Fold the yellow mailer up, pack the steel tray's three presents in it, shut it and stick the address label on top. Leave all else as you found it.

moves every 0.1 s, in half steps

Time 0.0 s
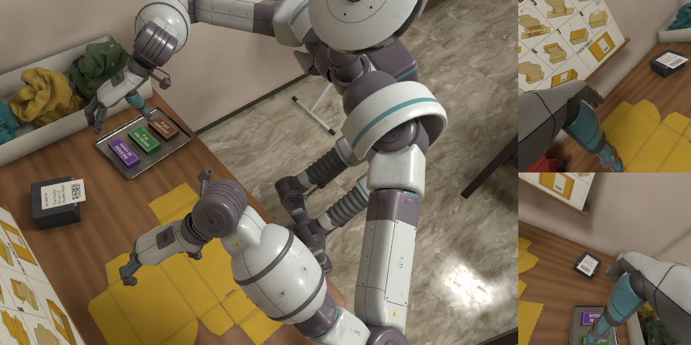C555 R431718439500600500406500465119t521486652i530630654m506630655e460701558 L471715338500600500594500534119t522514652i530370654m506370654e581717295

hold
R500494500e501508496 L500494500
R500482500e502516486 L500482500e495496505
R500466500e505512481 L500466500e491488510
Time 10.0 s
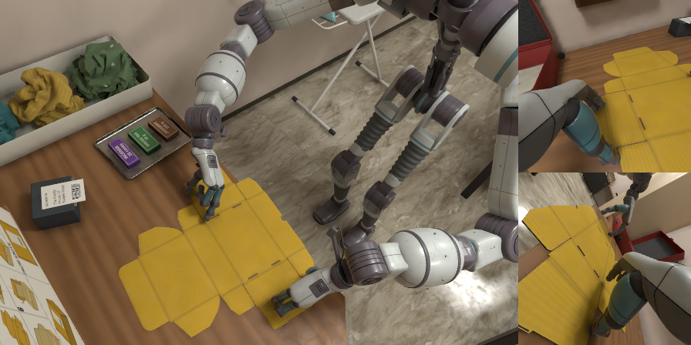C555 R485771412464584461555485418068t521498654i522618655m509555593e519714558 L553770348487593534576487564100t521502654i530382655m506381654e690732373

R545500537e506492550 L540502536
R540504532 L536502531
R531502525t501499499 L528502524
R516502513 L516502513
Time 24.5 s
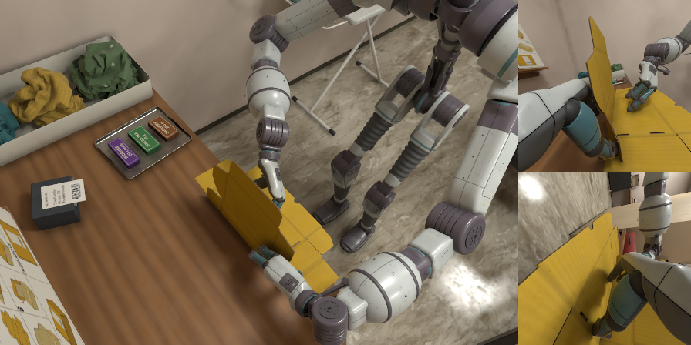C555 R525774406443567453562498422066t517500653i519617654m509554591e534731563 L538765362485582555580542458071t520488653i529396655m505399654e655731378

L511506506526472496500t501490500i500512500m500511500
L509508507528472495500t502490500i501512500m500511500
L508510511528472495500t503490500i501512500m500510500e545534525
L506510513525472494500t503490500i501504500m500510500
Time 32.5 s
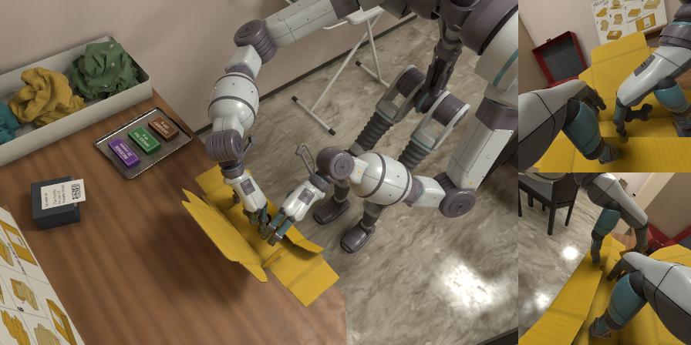C555 R522773404499600500562501421069t521498653i520620654m508554593e519716532 L538763389459590483540535585084t521496652i530392654m506392654e680762424

Ri504496502 L481546483t505486501
L483544483t506486501
hold
Ri504495501 Lt507485501
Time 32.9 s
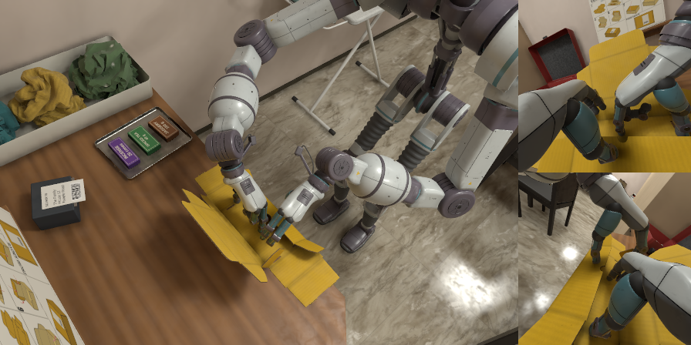C555 R522773404499600500561500421069t521498653i521620655m508554593e519716532 L538763390461591485541532585083t520495652i530392654m506392654e679762423

hold
Ri504495501 Lt508484501
Ri504494501 Lt508484502
Lt508483502
hold
Ri503494502 L492528489t508482501
L501510496488492510500t509482501
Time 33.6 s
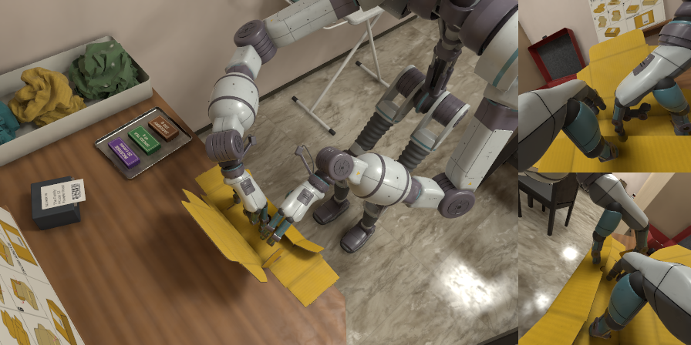C555 R522773404499600500562500421069t521498653i522619654m508554593e519716532 L538763390461591485542532585081t521493654i530392654m506392654e679762423

Ri502493502 L511494502488488512500
L522482509490486514500e524510535
Ri500493501 L533480517492486513500t504490499e535508537
L544486521494488513500t500497499e543508539
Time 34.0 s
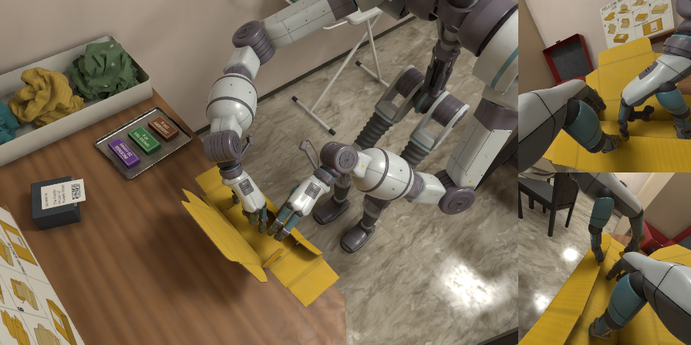C555 R522773403500600500562500422069t521498653i524619655m508554593e518716532 L543759392456587478533538587067t529479654i530392654m506392654e684764429

Ri499492501 L552494520494492513500t498501499e558508545
L560506516492494512500t496505500e573508551
Ri499493501 L573508514493492507500t495507500
L587508514496488503500t495508500
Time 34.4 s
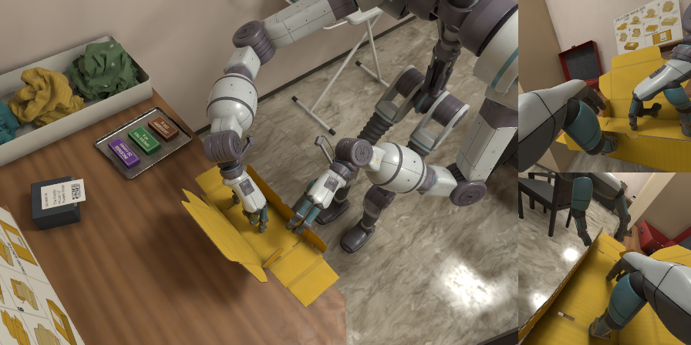C555 R522773403500600500563500422068t521498653i523619655m508554593e519716532 L556758396451582472524544586071t525483654i530392654m506392654e698765438

L597506512500484498500t497508500
Ri499493501 L599506512503480495500t498506500e569492549
L599510512503478493500e566490546
Ri499492501 L593518509503480493500
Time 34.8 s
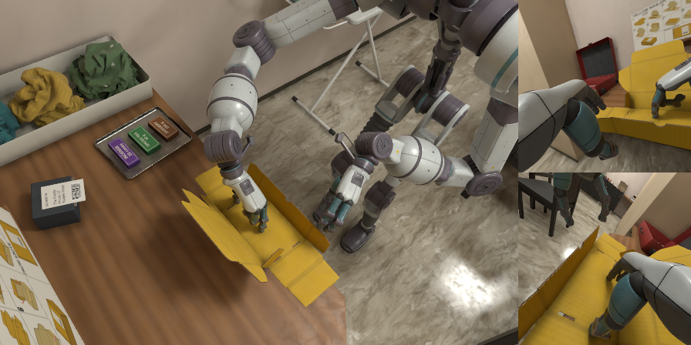C555 R522773403500600500563500422068t521498653i522618655m508554593e519716532 L577758398456583466513543589079t522491654i530392654m506392654e714764448

L563546504503486495500
L528572497501492496500e536490520
L499582492e515496504
L483570485
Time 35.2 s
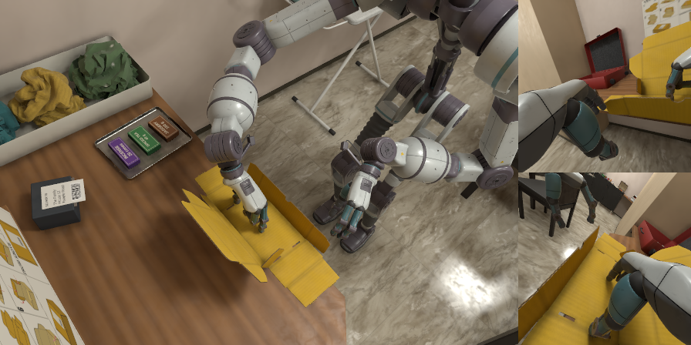C555 R522773403500600500563500422068t521498653i522618655m508554593e519716532 L586770398460584464508542590079t522491654i530392654m506392654e722762453

L474544478
L469518475
L477506482
hold
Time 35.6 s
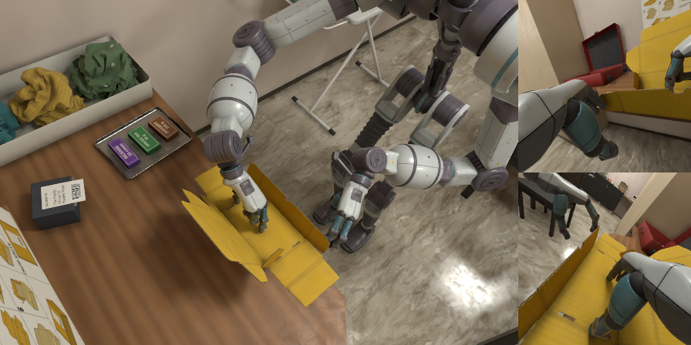C555 R522773403500600500563500422068t521498653i522618655m508554593e519716532 L580776394460584464508542590079t522491654i530392654m506392654e717763451

hold
Ri499493501 L500502498
L500502498
L514488512
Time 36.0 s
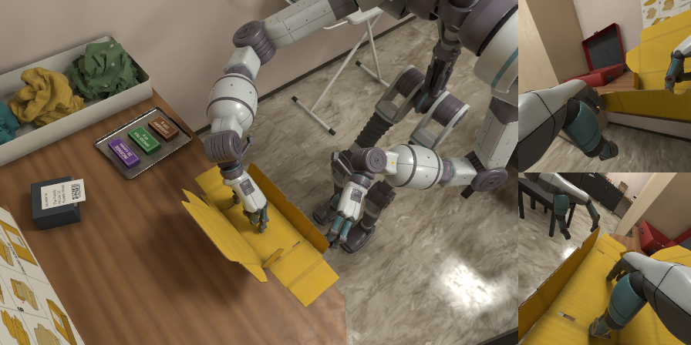C555 R522773403500600500563500422068t521498653i521618655m508554593e519716532 L580776394460585464508542590079t522491654i530392654m506392654e717763451

L531470527e529492513
L529440528e518494509
Ri499492501 L511418514e492502501
L472434503498506502500e467508485
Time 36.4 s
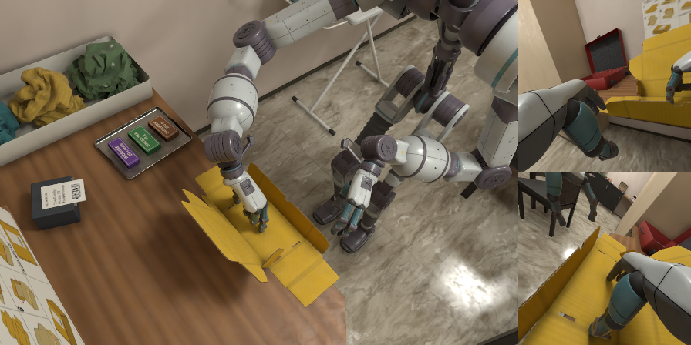C555 R522773403500600500563500422068t521498653i521618655m508554593e519716532 L586763399460584464508542590079t522492654i530392654m506392654e720762453

L433468497497514505500e452512467
L410494493495518505500e444512459
L403504490495520507500e446508456
L405506491497520507500e446506458
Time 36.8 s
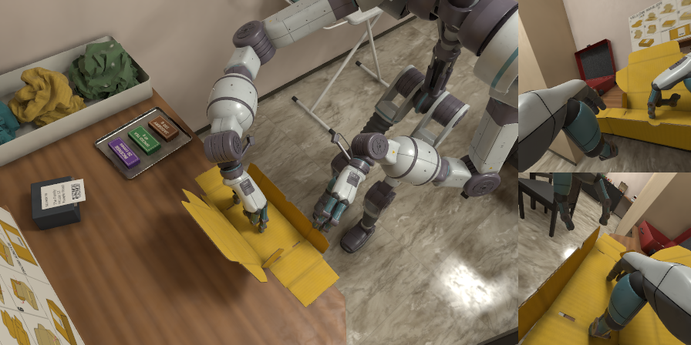C555 R522773403500600500563500422068t521498653i521618655m508554593e519716532 L569759398453582466517546587079t522492654i530392654m506392654e709765445

L410504493499518504500e443504461
L417496491502512500500e432506469
L425490486505506493500e420504471
L433494477508506488500e422496448
